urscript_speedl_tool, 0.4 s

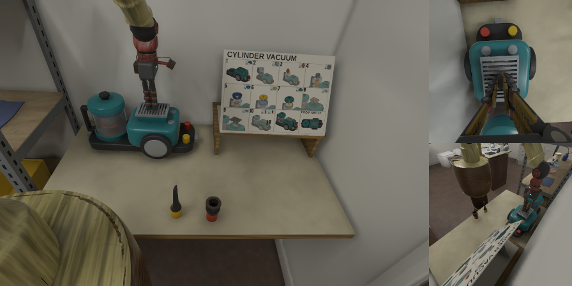R -201 509 798, 0 100 0, 2 0 -100, 11. Camera 703, 5 65 76, 100 -8 0

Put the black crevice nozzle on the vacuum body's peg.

speedl(in_tool([0.001, 0.003, -0.004, 0.00, 0.00, 0.00]), a=5)
rq_move(208)
